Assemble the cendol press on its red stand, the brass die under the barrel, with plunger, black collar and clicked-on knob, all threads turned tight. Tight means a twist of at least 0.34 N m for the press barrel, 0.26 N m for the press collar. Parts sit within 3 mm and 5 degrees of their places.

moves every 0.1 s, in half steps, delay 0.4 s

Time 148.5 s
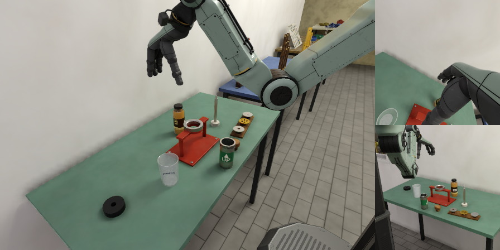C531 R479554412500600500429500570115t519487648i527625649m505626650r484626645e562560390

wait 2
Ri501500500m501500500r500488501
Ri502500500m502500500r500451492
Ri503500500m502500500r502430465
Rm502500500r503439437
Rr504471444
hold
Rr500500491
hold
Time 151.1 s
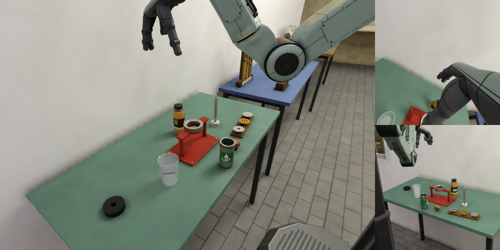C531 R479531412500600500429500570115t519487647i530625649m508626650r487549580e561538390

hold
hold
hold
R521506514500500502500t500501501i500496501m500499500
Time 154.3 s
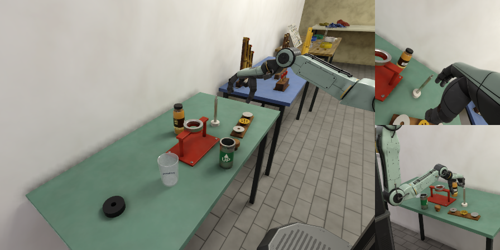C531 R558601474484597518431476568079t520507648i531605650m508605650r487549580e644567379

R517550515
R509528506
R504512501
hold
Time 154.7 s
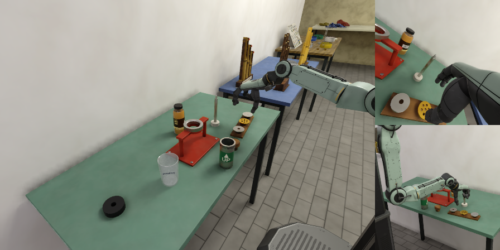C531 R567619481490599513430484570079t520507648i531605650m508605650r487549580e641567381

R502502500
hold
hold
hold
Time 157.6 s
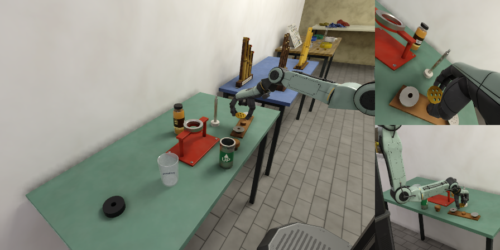C531 R562627478493599509418489556048t520521648i531588650m508588650r487549573e637567387

R446470464512468508500
R444470462509468504500
R442472463506466501500r499501499
R440474463506464499500
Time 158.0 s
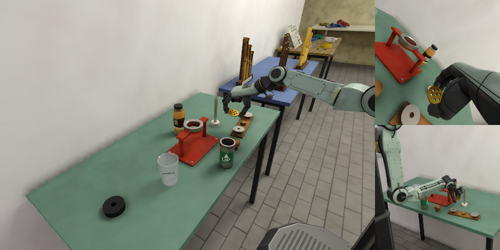C531 R551619471481596519409475535048t520521648i531588650m508588650r487550569e640567383

R437474461506464497500
R437476459503464495500
R437476459501466494500
R438480463496468489500
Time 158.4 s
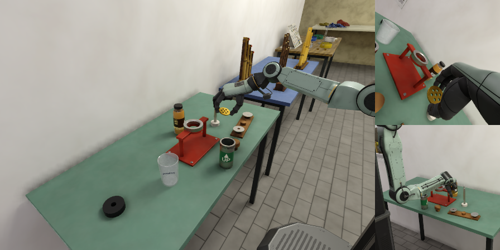C531 R538613463474594521404472509048t520521648i531588650m508588650r486551568e638567386

R440482467492470481500
R443484470489474478500
R443488470487476476500
R443492468487476476500
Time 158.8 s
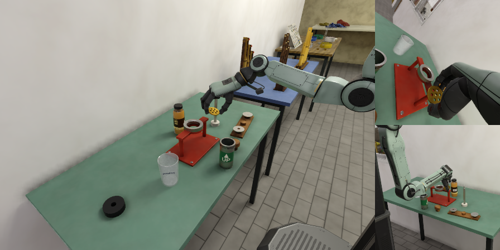C531 R524608453474595516404477483048t520521648i531588650m508588650r486552567e630566393

R440494467490476480500
R451498471493482487500
R465504478496488493500
R481504487497494496500
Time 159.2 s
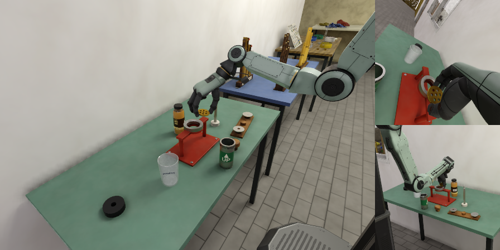C531 R511605446489599505407491465048t520521648i531588650m508588650r486552567e614562405

R493500495498496500500
R498500498
hold
hold
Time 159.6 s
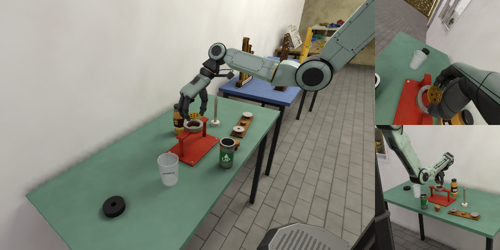C531 R502606440498600500411498454048t520521648i531588650m508588650r486552567e600555411

hold
hold
R500510502
R500520502
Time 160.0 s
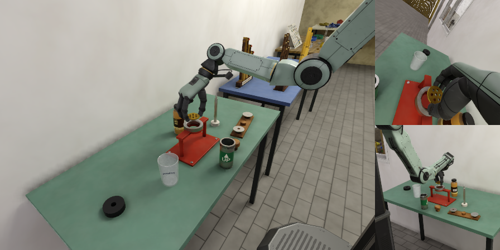C531 R501606440498600499412498453048t520521648i531588650m508588650r486552567e598555412

R500524502
R500520502
R500514500
R500510500
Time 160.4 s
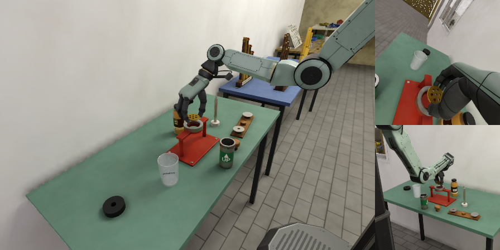C531 R501608440498600499412498453048t520521648i531588650m508588650r486552567e598555412

hold
hold
Rt501510499i499495499m500495499
Rt500503500i500498500m500498500
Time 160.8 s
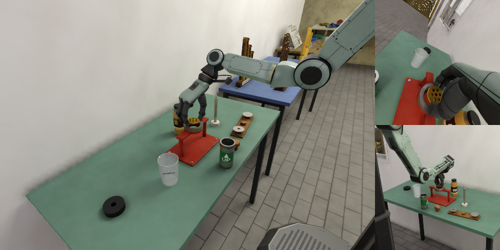C531 R501612440498600499412498453048t520521648i531588650m508588650r486552567e598555412

Rt500499500i500501500m500501500
hold
Rt500499500i500501500m500501500
Ri500501500m500501500
Rt500497500i500503500m500503500
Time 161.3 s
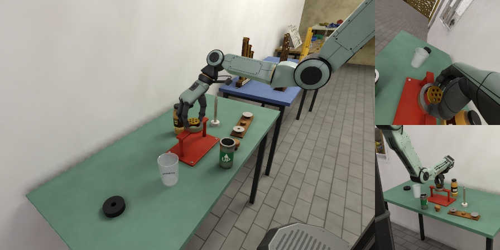C531 R501612440498600499412498453048t520521649i531589650m508588650r486552567e598555412

Rt500496500i500504500m500504500
Rt500495500i500503500m500503500
Rt500498500i500502500m500502500r500499503
Rt500501500r501498507
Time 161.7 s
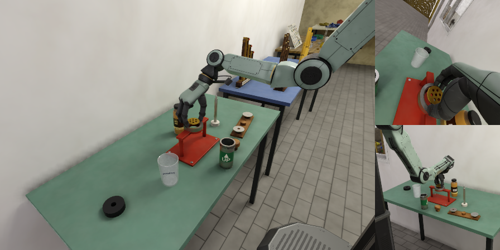C531 R501612440498600499412498453051t520520649i531590650m508590650r486552567e598555412

Ri499501500m500501500r501497508
Rr501498508
Rr500499505
Rr500500504
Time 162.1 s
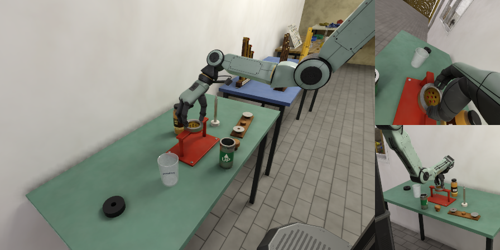C531 R502612440498600499412498453059t520515649i531594650m508594650r486551568e599555412

R502496498t500499500i500502500m500502500
R509480492503492504500t500495500i500505500m500505500
R517464484506484511500t500492500i500508500m500508500
R528466474510480518500
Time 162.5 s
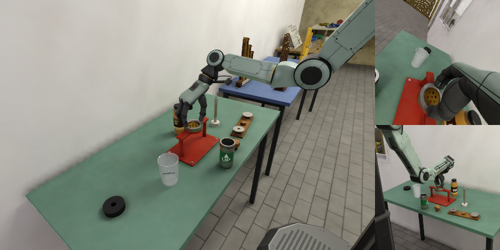C531 R502612440498600499412498453058t520517649i531595650m508595650r487548578e599555412

R538478466512478522500
R540486464512476522500
R540492464512474522500
R541496461513470516500
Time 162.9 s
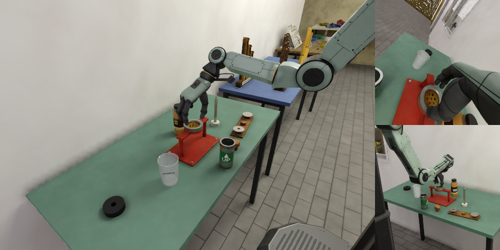C531 R503608439494600501415495448067t520513649i531599650m508599650r487548580e601556410

R545498459512466508500
R546500456509464502500
R546502456507464496500
R544506457506466491500
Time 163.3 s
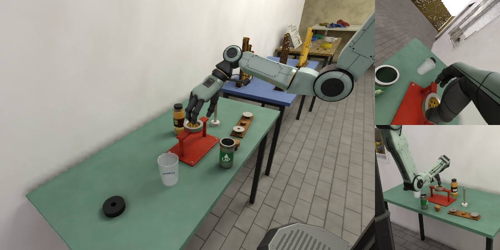C531 R511604431476597508427488432074t520509649i531603650m508603650r487548580e613562403

R542506457503466485500
R542510457500468480500
R539514460500470478500
R532516467499476484500
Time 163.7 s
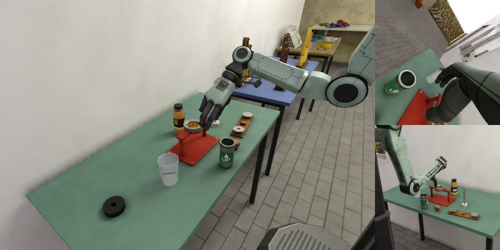C531 R520604422470595509448492415074t520509649i531603650m508603650r487548580e619564398

R524516475500482490500
R515512485501490494500
R509506494500496498500
R504502497
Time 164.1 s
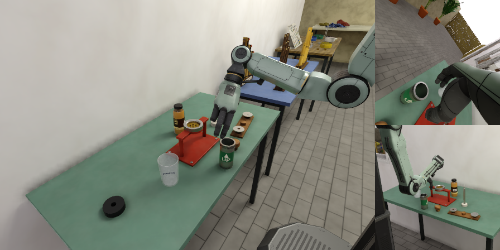C531 R530606412480598505469499405074t520509649i531603650m508603650r487548580e618564397

hold
hold
hold
hold
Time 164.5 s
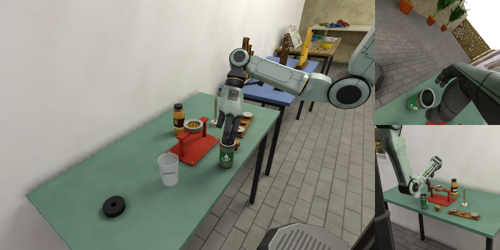C531 R534608408484599504478500402074t520509649i531603650m508603650r487548580e619564396

R498514500498500490500t500506500i500497500m500496500
R496528501497500482500t500507500i500495500m500495500
R496540503496500480500m500495500
R498548502497500482500t500505500i500495500m500495500
R498546500498500490500t500504500i500495500m500495500
R500538500499500496500i500495500m500495500
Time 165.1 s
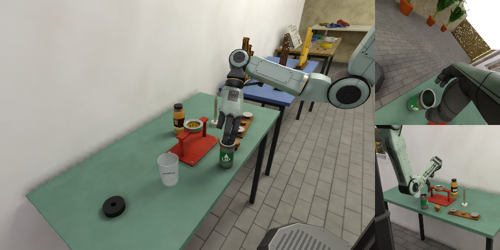C531 R534610408487599503478500402073t520510649i530602650m508602650r487548580e617564397

R500524500t499499500i500495500m500494500
R500512500500500500500i500495500m500494500
Ri500495500m500494500
Ri500495500m500499500
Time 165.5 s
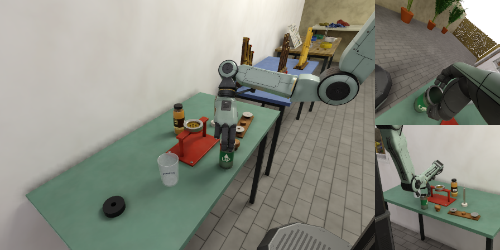C531 R534619408500600500478500402059t520517649i530596650m508595650r487548580e612562399

Rt500499500i500495500m500501500
Ri500498500
Rt501510499i500496499m500494498r500500499
Rt502521497i499492498m500489497r500500496
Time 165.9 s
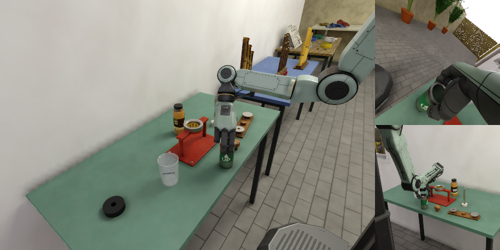C531 R534623408500600500478500402053t519517649i530590650m508589650r487548580e611562400

R500496500t502528495i499488497m500486496
R498474502500500502500r500500496
R497446505502500508500t501526495i499486497m499487496r500500497
R494426509504500520500r500500497
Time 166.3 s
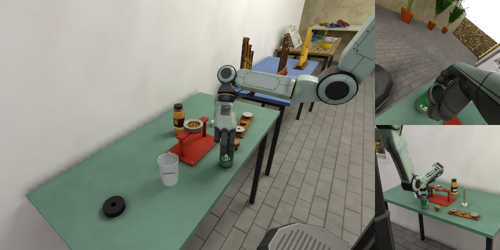C531 R534623408500600500478500402052t519516649i531587650m508588650r487548579e611562399

R491418514507500527500r500500497
R484420522508498531500t503525496i498485497m500489497r500501497
R473426530508498531500
R459432541507500523500m500492498r500501497
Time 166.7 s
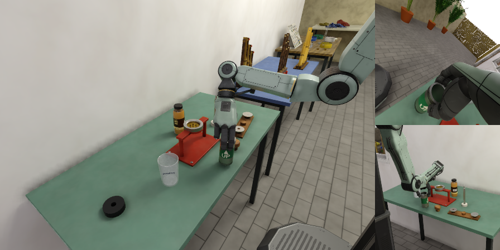C531 R533617409497600500478500402047t519520648i531587650m508585649r487548575e612562399

R448438549506500511500
R440446557504500501500
R438458557501500496500i497484496r499501498
R443470552497500484500
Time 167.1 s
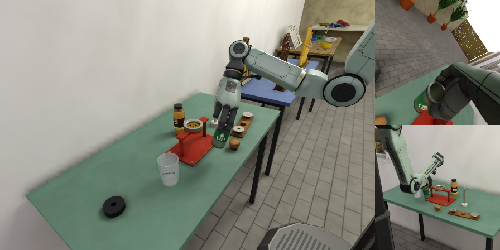C531 R529600414475597506479501402045t519521648i532587650m507582649r487549571e616563399

R450480545495500474500
R456486537493500473500
R461492532493500475500
R467496531494500479500
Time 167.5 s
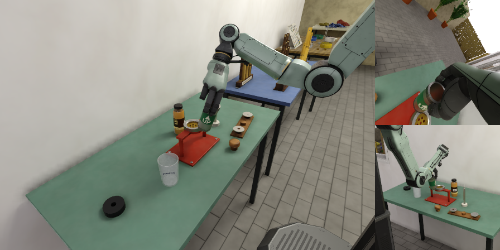C531 R516588426472595509479503402045t519521648i532587650m507582649r487550569e603558408

R471498528495500485500
R476500523496500491500
R485502515
R493500507502500498500
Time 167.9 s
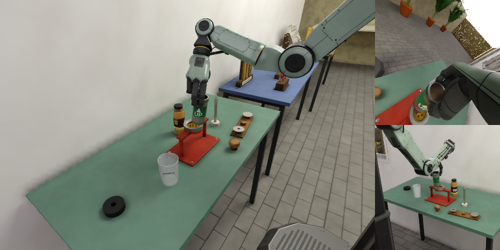C531 R507586435491600503480501402045t519521648i531587650m507582649r486551567e585545419

R498498502
R498498500
hold
hold
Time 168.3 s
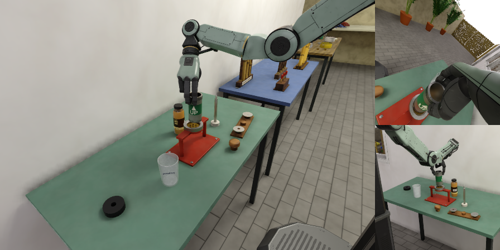C531 R502587440500600500480500402045t519521648i531587650m507582649r486551567e576535425

hold
hold
R495508495
R488518492
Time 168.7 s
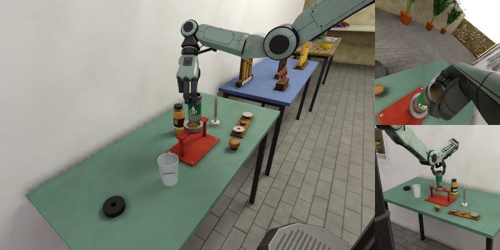C531 R501587440501600500480501402045t519521648i531587650m507582649r486551567e575534425

R491520494498500500500
R495520497
R500516500
R500510500
hold
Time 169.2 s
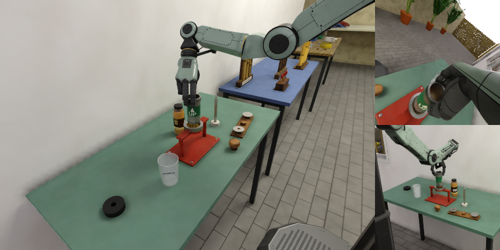C531 R500589439501600500480501402045t519521648i531587650m507582649r486551567e574533425

R502502498
hold
Rt502525495i498484496m501493498r500501500
R500500500500504500500
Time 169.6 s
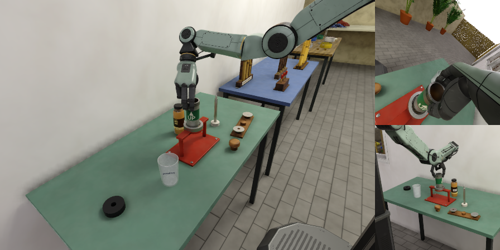C531 R499593439500600500480500402045t519521648i531587650m507582649r486551567e573532425

R500500500500524500500
R502500500500548500500
R504500499500564502500
R504500499500574502500
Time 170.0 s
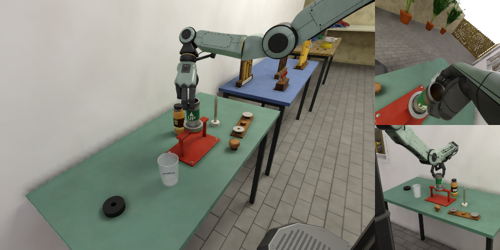C531 R499593439500600500480500402045t519521648i531587650m507582649r486551567e574533425

R502500500500580500500
R502502500498582500500
R502502500498580502500
R502500500500578500500
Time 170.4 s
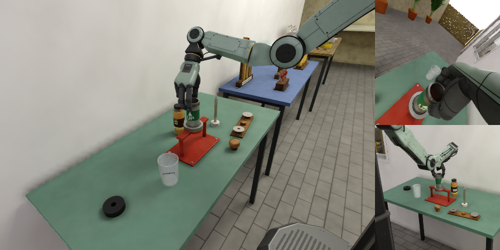C531 R500593439500600500451500413045t518521648i532587650m508582649r486552567e582542421

R502502498500576500500t506525495i497484496
R502502498500572502500
R502502498500568502500
R502502500500566500500
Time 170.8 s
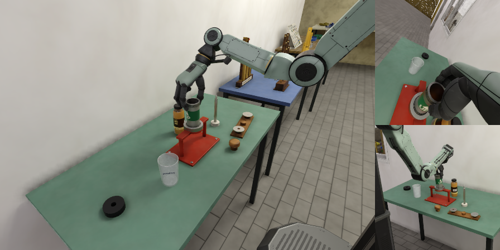C531 R500593440500600500410500457045t517521648i532587650m508582649r486552567e596554412

R500502500500566500500
R500502498500566500500
R502502498500566500500
R502504498500568498500
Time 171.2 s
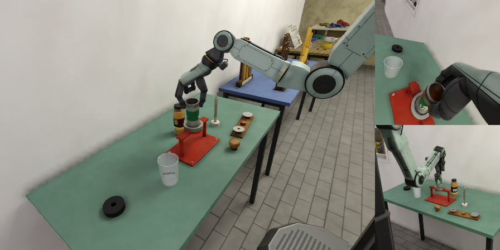C531 R500593440500600500401500510045t519521648i531587650m508582649r486552567e604559403

R502504498500568498500
R500504498502570498500
R500504498500572498500
R500504498500576498500
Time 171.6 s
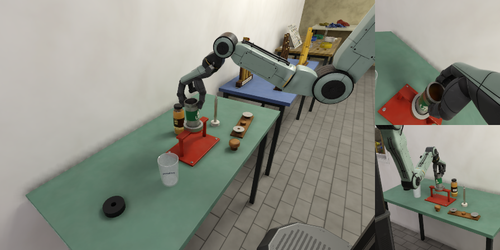C531 R501593440499600500418500557045t519521648i531587650m508582649r486552567e606561398

R500504498500578498500
R500504498500580498500
R500502498498582498500
R500502498498574498500
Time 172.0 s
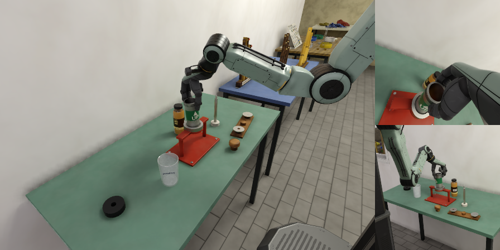C531 R501593440499600500458500591045t518521648i531587650m508582649r486552567e599558395

R500502498500558498500
R500502498500538498500
hold
hold
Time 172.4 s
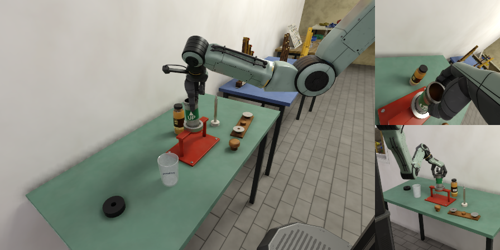C531 R502593440499600500517500599045t519521648i531587650m508582649r486552567e585551395

Rt504524495m500493498
Rt502511499i499492499m500497500
R498502498498498500500t499500500i500500501m500500501
R498502498498496500500t500499500i500501500m500501500
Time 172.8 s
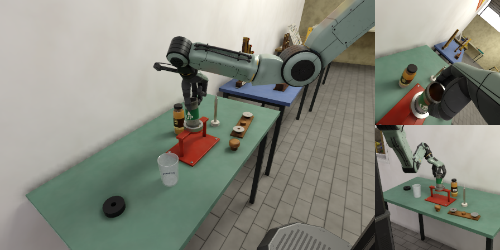C531 R502593440500600501545499589045t519521648i531587650m508582649r486552567e576545396

R498504498498492500500
R498504500498474500500t500500499i500501499m500501499
R500502500498452500500t500499500i500501500m500502500
R500500502500432500500t500496500i500505500m500507500r500499501
R500500502500420500500t500495500i500506500m501513501r500498506
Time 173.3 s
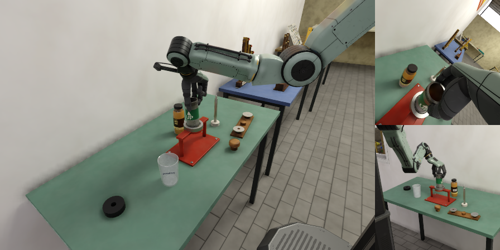C531 R502593440500600501544499590048t519519649i531589651m508583650r486552567e576545396

R502500500500420502500t501497500i500504500m501512501
R500500500500422502500t501500500m501506500r501499506
R500500500500424502500t501502500m500500501r501499506
R500500500500428502500t500503500m500498500r501499506
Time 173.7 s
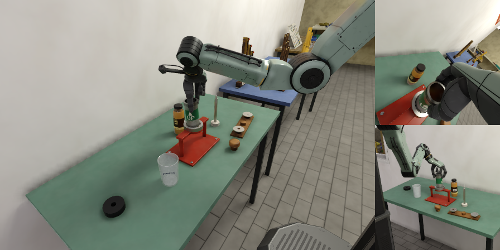C531 R502593440501600500512500599052t519517648i531591650m508586649r486551567e585551394

R500500502500430500500
R500500502498432500500r500500502
R500500500498434502500
R498500500498434502500
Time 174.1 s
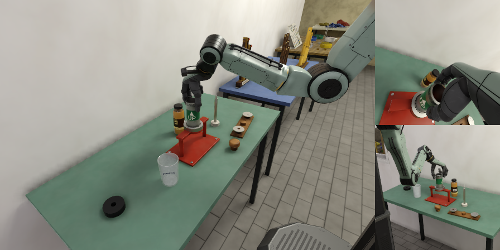C531 R502593440501600500454500589062t519515648i531595650m509597650r487549575e600559395

R500500500498434500500
R500500502498434500500
R500502502498434500500
R498500500498432500500
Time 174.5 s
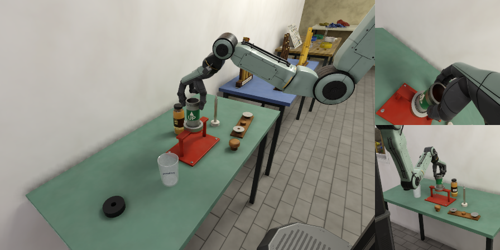C531 R502593440500600500416500554059t519517648i531595650m508595650r487549579e606561398

R500500500500428500500
R500500502500426500500
R500500500498424498500
R498500500498420498500
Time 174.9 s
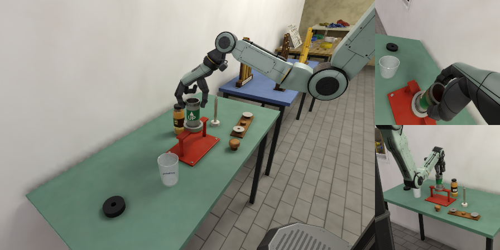C531 R502593440500600500400500506059t519517648i531595650m508595650r487549579e605559404

R500500502500418498500
R500498500500420498500
R500498498498420498500
R500498498498424498500
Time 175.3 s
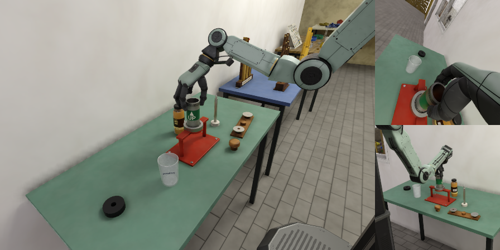C531 R502593440499600501412500452059t519517648i531595650m508595650r487549579e596553413

R500498500500430498500
R500498500500434500500
R500498500500444500500
R500498500502458500500
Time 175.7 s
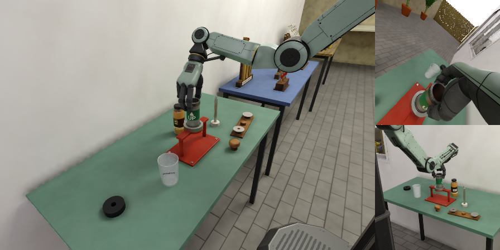C531 R501593440499600500457500410059t519517648i531595650m508595650r487549579e582541423

R502498500502480500500
hold
R500500500500500500500
hold
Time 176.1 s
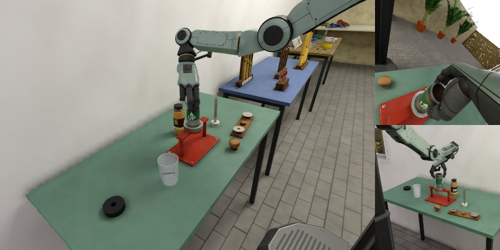C531 R501593440500600499505499400059t519517648i531595650m508595650r487549579e568526427

R500500500
hold
hold
R500500500500502500500t500502500i500497500m500497500
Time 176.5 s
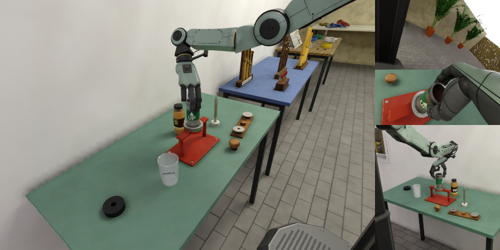C531 R502593440500600500514500401059t519517648i531595650m508595650r487549579e566523427

Rt500505500i500495500m500495500
R500500502500504500500i500495500m500495500
R500500500500506500500t500504500i500495500m500495500
R500500500500506500500t500499500i499500500m499500500
